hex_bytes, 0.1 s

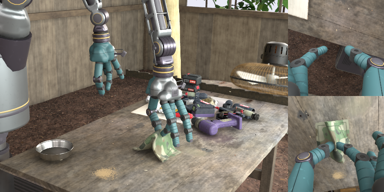R 88 614 1542, 2 100 0, 63 -1 -78, 0, tips 0 -19 232, 37 124 232, 0 9 235, -37 124 232. L -184 543 1912, 6 100 0, -26 2 -96, 56, tips 0 43 232, 37 -164 207, 0 -41 234, -37 -164 207. Camera 718, 1 29 96, 100 -2 0

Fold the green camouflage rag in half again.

800800744800800800FFF800800800800800800800800800800800800800800800800800800B95800800800800800800800800800800800800
